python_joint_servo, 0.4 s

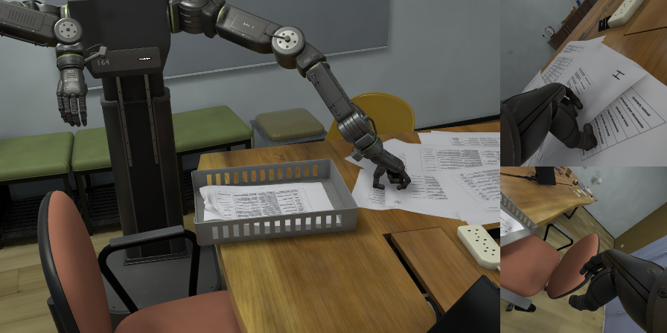R joints 122 39 -118 134 -115 71 -80, 440 -100 1020, 0 0 -100, 100 0 0, 39, tips 13 13 104, 18 65 105, 3 65 105, -10 66 102, -23 68 92. L joints 71 56 -119 40 71 -37 85, 506 660 758, 1 2 -100, -32 -95 -2, 18, tips 14 -18 90, 14 -60 91, 6 -36 62, -8 -34 55, -18 -33 50. Torso joints 711. Camera 1834 106 1536, -89 12 -44, 16 99 -5
right.servo_j([2.131, 0.688, -2.058, 2.335, -2.015, 1.234, -1.403])
right.gripper.move(0.039)
right.move_thumb(0.013, 0.013, 0.104)
right.move_index(0.018, 0.065, 0.105)
right.move_middle(0.003, 0.065, 0.105)
right.move_ring(-0.010, 0.066, 0.102)
right.move_little(-0.023, 0.068, 0.092)
left.servo_j([1.233, 0.979, -2.080, 0.706, 1.235, -0.641, 1.486])
left.gripper.move(0.018)
left.move_thumb(0.014, -0.018, 0.090)
left.move_index(0.014, -0.060, 0.091)
left.move_middle(0.006, -0.036, 0.062)
left.move_ring(-0.008, -0.034, 0.055)
left.move_little(-0.018, -0.033, 0.050)
torso.move(0.711)

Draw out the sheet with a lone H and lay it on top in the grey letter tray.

right.servo_j([2.132, 0.687, -2.057, 2.333, -2.013, 1.234, -1.404])
right.gripper.move(0.040)
left.servo_j([1.246, 0.997, -2.095, 0.767, 1.186, -0.653, 1.547])
left.gripper.move(0.000)
left.move_thumb(0.016, -0.036, 0.084)
left.move_index(0.017, -0.042, 0.083)
left.move_middle(0.006, -0.036, 0.059)
left.move_ring(-0.008, -0.034, 0.053)
left.move_little(-0.018, -0.033, 0.048)
